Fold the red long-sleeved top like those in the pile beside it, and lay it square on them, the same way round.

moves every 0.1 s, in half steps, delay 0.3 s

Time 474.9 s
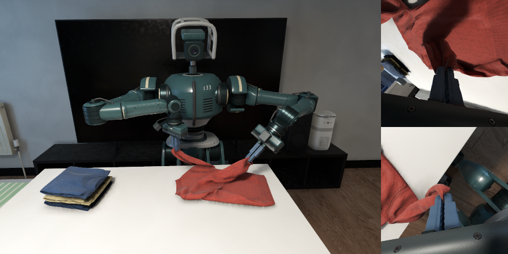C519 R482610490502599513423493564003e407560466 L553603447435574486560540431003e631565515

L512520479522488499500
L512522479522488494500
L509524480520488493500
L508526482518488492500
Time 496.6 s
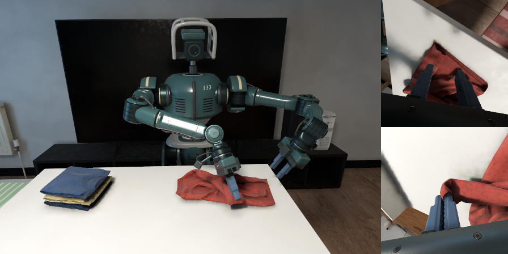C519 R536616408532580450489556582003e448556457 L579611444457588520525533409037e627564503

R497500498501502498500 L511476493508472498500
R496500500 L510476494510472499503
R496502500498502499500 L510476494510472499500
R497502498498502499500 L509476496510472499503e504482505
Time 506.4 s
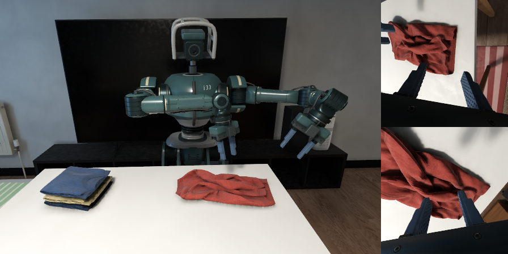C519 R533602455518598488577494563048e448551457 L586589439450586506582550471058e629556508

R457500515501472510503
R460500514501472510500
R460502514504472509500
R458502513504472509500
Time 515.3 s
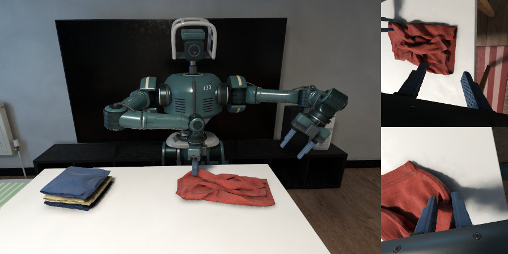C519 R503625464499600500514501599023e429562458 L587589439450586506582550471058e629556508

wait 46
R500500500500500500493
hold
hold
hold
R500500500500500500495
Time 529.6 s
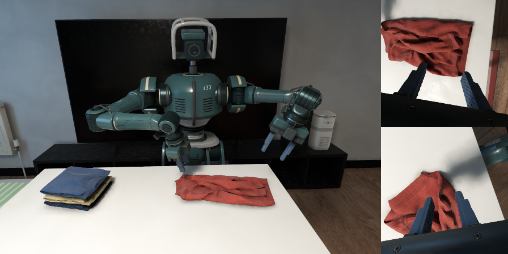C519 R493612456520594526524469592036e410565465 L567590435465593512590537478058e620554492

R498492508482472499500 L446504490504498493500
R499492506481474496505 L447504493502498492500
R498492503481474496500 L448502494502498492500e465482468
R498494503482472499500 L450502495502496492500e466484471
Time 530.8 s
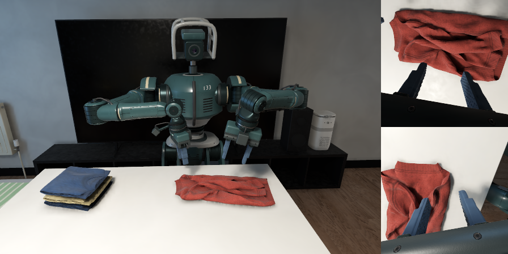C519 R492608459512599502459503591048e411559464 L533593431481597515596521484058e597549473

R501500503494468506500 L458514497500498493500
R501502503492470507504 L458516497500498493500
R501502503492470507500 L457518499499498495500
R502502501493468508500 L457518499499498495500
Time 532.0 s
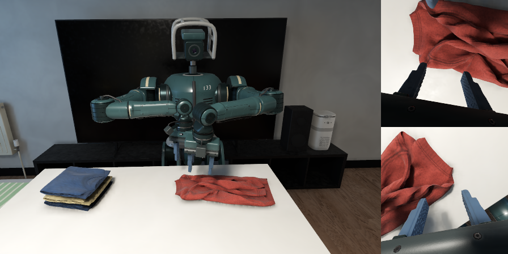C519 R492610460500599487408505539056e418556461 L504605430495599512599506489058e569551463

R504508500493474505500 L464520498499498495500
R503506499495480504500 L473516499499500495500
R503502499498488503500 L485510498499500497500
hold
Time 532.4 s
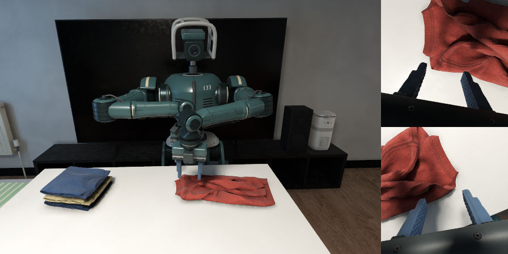C519 R493611460498598481401501516059e420555461 L496610429499599511600502491058e559553462

R500500500 L500500500
hold
R500500500500500500497 L500500500500500500497
R498506499 L500504500500500500497
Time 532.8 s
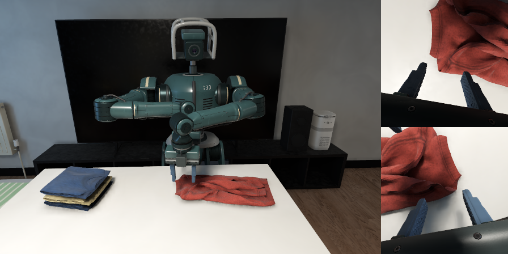C519 R494612460498598480400499509059e420555460 L493612429501599511600500491058e556553462

R494512499500500500493 L499512497500500500492
R489522499 L501522494
R488528498501500498493 L502528492500500500493
R488530498 L501530494
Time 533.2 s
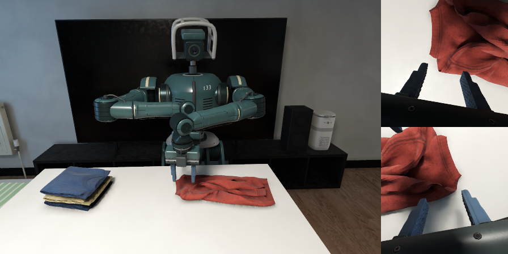C519 R493613460498598479400499509052e420556461 L493613429501599511600500491051e556554462

R491530500 L500528496
R496528500 L502526497
R498526499 L501526498
R500524500 L500526500
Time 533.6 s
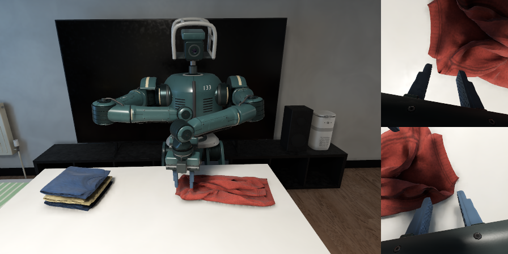C519 R491619460498598480400500509042e417560462 L493619428501599511600500491042e555558462

R500522500498500499500 L500522500
R500518500 L500518500
R500512500 L500514500
R500508500
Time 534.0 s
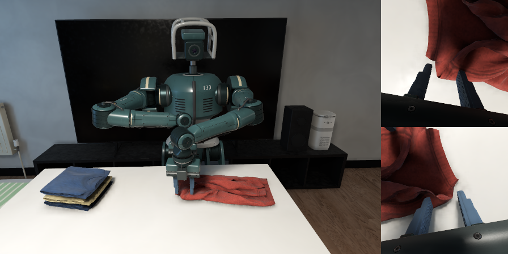C519 R490624459498598480400500509042e417563462 L493624427501599511600500491042e555560462

L500502500
hold
hold
hold
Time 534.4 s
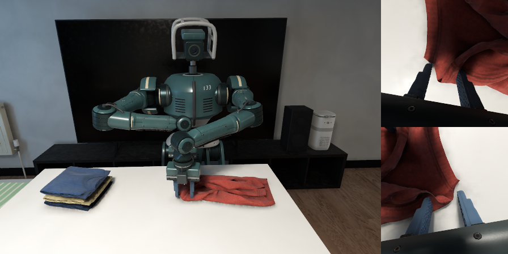C519 R490627459499598479400501509042e417564462 L493627427501599511600500491042e555561462

R500502500 L500502500
L500504500
R500504500 L499504502
R501504498 L499504502
R501504498
R500504500 L500502500
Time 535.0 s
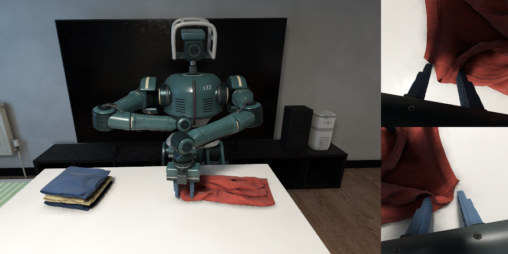C519 R490627459499598479400501509042e417564462 L493627427501599511600500491042e554562462

R498504499 L500504500
R500504500500500500493 L500504500500498500492
R503502499 L503502499
R505502499500500500491 L505502499500500500490
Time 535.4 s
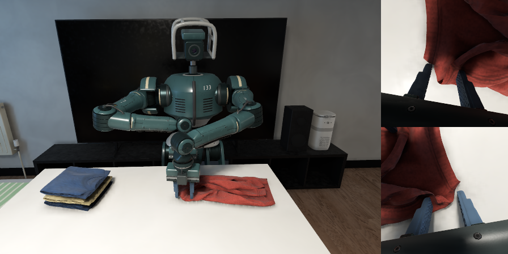C519 R491628459499598479400501509042e417564462 L493628427501599511600500491042e554562462

R505502499 L507502500
R504502500502500501492 L507504500499500502491
R507502500 L507504500
R507502500499500502494 L506502501500500500495
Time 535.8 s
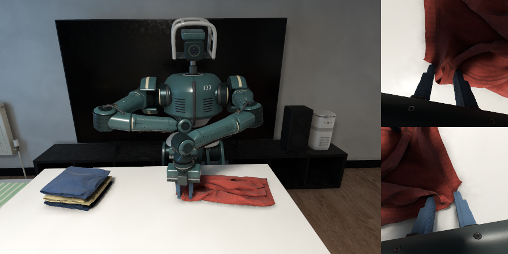C519 R491628459499598479400501509030e418565462 L494628427501599511600500492031e555562462

R505504499 L507504500
R505504499500500500494 L505504499502500501493
R505504499 L507504500
R505504499500500500496 L507504500500500500496
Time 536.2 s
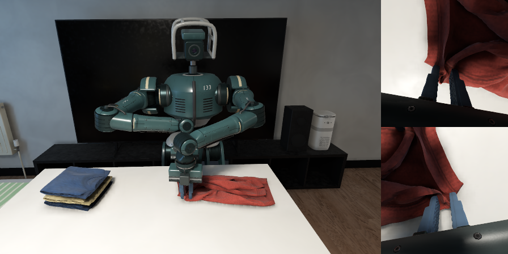C519 R493628459498598479400500509017e420565461 L495628427501599510600500492017e557562462

R507504500 L507504500
R508504498 L507506500
R507504500 L508506498
R507504500 L508504498
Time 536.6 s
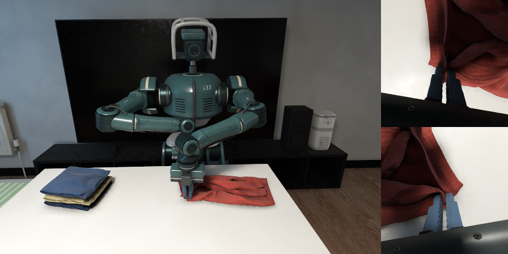C519 R494628459498598479400500509006e421565461 L496628427501599510600500492006e558562462

hold
L503506499
hold
hold
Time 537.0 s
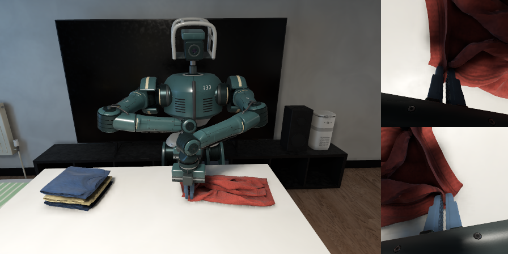C519 R495628459498598479400500509006e422565460 L498628427500599510600500492006e559562462

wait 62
R502502501 L503502499
R504498500 L505500499
R507492500 L508494498
R509486500503500499495 L510488499501502498500
R513480501501498498500 L512482500
R514476499 L512476500501500503500
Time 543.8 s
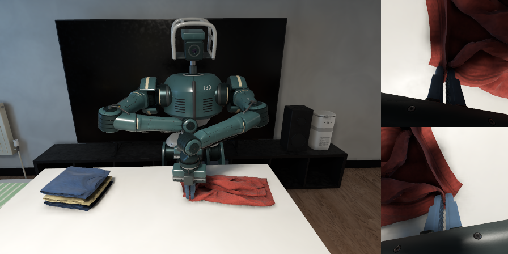C519 R496628459498598479400500509005e423565460 L499628427501599510600500492006e560561462

R516472500498500499500 L514472499
R518470501499500497500 L517468498502500504500
R519468499498500496500 L517468498502500504500
R522468499498500496500 L519470499502500504500
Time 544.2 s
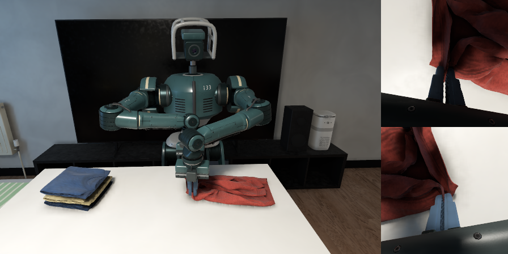C519 R499622459499598479400501508002e425562459 L501623427500599511600501491005e563559462

R523470500498500496500 L522470499500500507500
R524470498498500496500 L522470499500498509500
R526470499499500495500 L523470500500498509500
R526472499499500495500 L523470500500500512500
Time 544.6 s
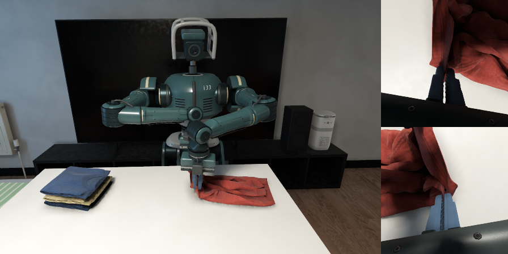C519 R504615459502597478400504508002e428559458 L506615426496599512599505491005e569556462

R529474498499498495500 L526472499500500512500
R529474498499498495500 L529476498499500511500
R531476499499500495500 L527476497499500511500
R532478497499500495500 L529478498500498512500
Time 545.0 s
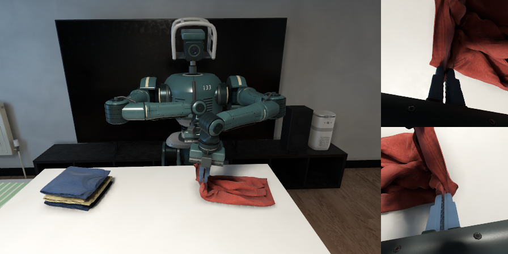C519 R510609458506597476401507507002e432556458 L511609426488599512599513492005e578554464

R532480497500500493500 L531480499499498513500
R535480499500500493500 L532482497499498513500
R536482498500498493500 L532482497499500513500
R536484498498498492500 L533484498498500515500
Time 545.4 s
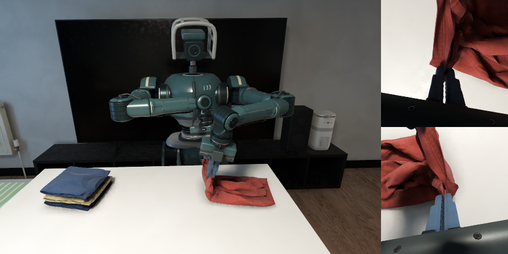C519 R516604458510596476401512507002e437554457 L518604426478597511597522493005e587554467

R536488498498500492500 L535488499498500515500
R538492499499500495500 L536492498497498514500
R538498499499500495500 L534498497498498512500
R538502499500498493500 L533502498499500513500
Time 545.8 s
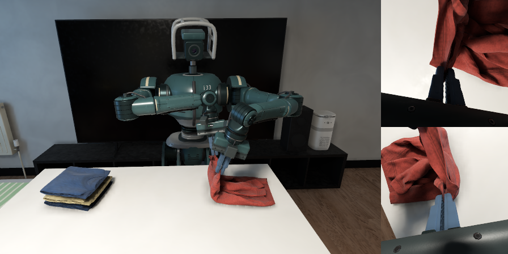C519 R524600457515596475402517506002e442553457 L525600425468594510594533493005e596555472

R538506499500498491500 L535506499500500512500
R538510499498500492500 L536510498500498512500
R538512499498500492500 L534512497499498513500
R536514498500498493500 L535514499499500513500
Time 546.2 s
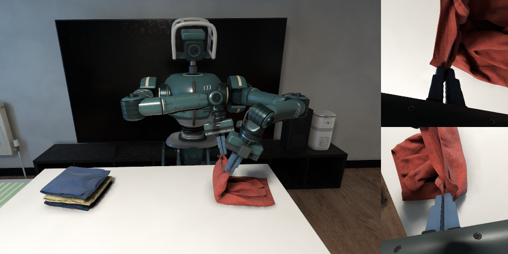C519 R533600457520595475403522505002e448554457 L533601425459591508591542493005e604558477

R536516498500498493500 L533514498500500512500
R533516498500500493500 L532516497500498512500
R531516499500500493500 L529516498500498509500
R531518499 L526518499499500506500
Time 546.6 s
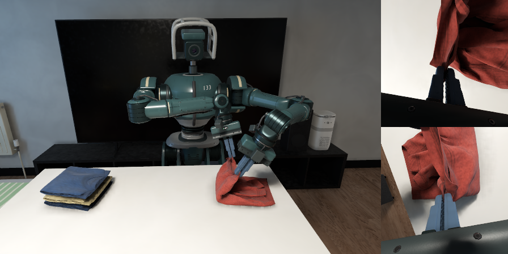C519 R541603456525593474404527504002e453556457 L540603424450586508586551493005e610562482

R528518500500498496500 L526520499499500506500
R526520499499498495500 L526522499500500509500
R526524499499500495500 L524522498500500509500
R525524501500500496500 L522522499499500506500
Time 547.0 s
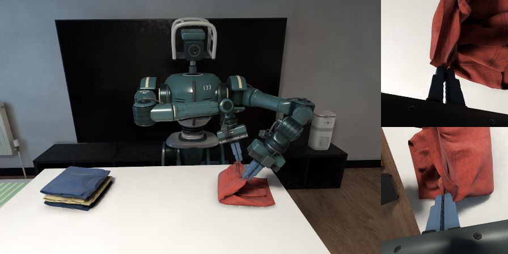C519 R548607456529592474405531504002e458559458 L547608424444583507583556494005e613566485

R519518499500500496500 L516520500500500504500
R512514500 L512514500500500504500
R505508499 L505508499
hold
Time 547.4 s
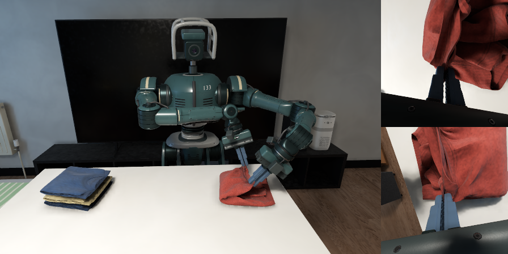C519 R553612455532591473406534504002e461562459 L551612423440580507579560493005e615569488

L499500502
R501500503
hold
R500500500
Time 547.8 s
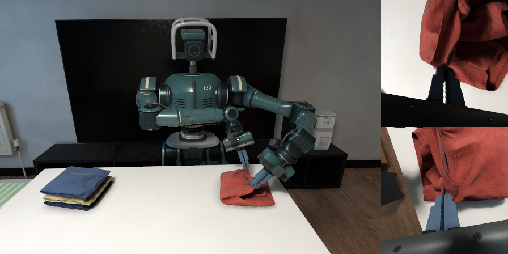C519 R554613455532591473406535504002e461563459 L552613423439579507579561493005e615569488

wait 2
L501500498
R503502499 L503502499
R507504500499500497500 L507504500499498502500
R512508500 L512508500500498504500
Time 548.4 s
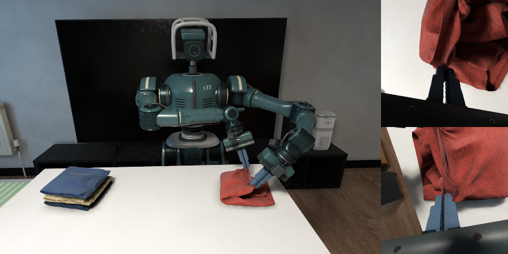C519 R554613455532591473406535504002e461563459 L552613423439579507579561493005e615569488

R514512499499498497500 L514510499500500504500
R515512497 L515512497500500504500
R515512497 L513512498500498504500
R514514499501500498500 L512512500500498504500
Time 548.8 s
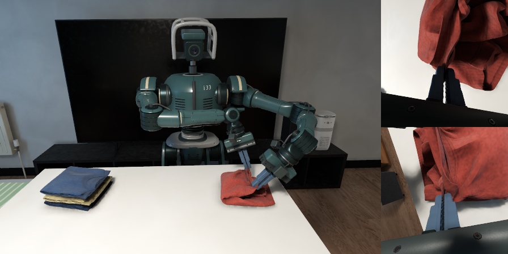C519 R556615455534590473407536503002e463564459 L554615423437578506577563494005e616570489

R512516500 L510514499498500503500
R510516499 L508516498498500503500
R508516498 L508514498
R508516498500500500500 L508514498
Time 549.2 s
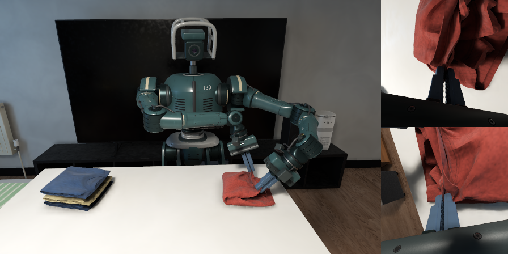C519 R559618455535590474407537503002e465566460 L557618423435576505575565494005e617572491

R509516500 L505516499
R507514500502500501500 L504514500502500501500
R503510499 L502510501
L500504500499500502500
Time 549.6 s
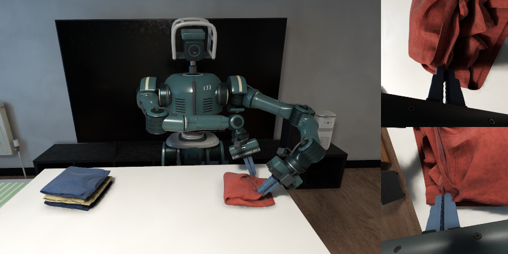C519 R561622454534590474407536503002e467568461 L559621422434575505575566494005e617573491

R500502500
L500500500500500500500
R501500498 L500500500
hold
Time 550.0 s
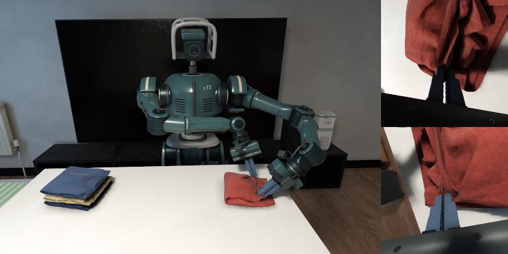C519 R562623454534590474407536503002e468568461 L559622422433574505574567494005e617574491

hold
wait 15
R502500501500500500519 L500500500500500500515
R504498500 L504498500
R507496500 L507496500
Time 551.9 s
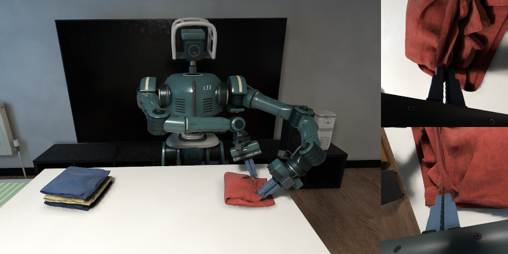C519 R562623454534590474407536503002e468568461 L559622422433574505574567494005e617574491

L505496499
hold
hold
hold
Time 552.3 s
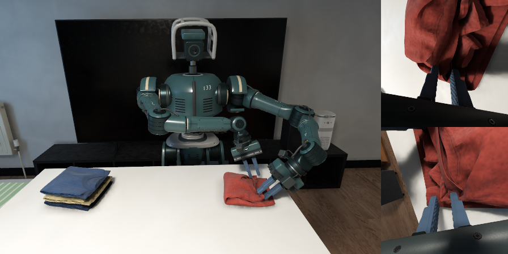C519 R563622454534591474407536504021e469568462 L560622422433574505574567494020e617574491

R500502500 L500502500
R503504499 L502504501
R509502500 L507500500
R516498500500500500503 L515496497
R517496498 L520492498
